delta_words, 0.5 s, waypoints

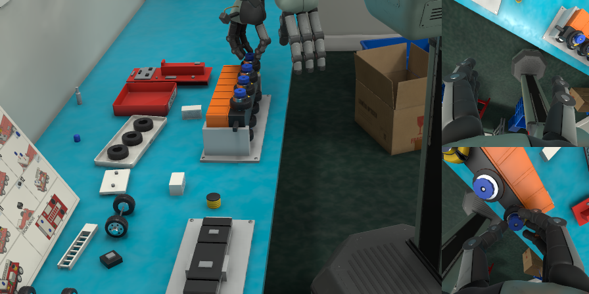R 31 648 1659, -1 100 0, -75 -1 66, 30, tips 0 -22 144, 23 13 144, 0 25 146, -23 20 146. L 112 489 1248, 0 100 0, -24 0 97, 126, tips 0 76 145, 23 -74 147, 0 -74 147, -23 -74 147. Base. Camera 808, -3 49 87, 100 7 0

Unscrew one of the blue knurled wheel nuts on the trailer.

R left 2 near 1 cw 63 open 3t500495501i500511503m500499500r500504501 L right 0 B500500500
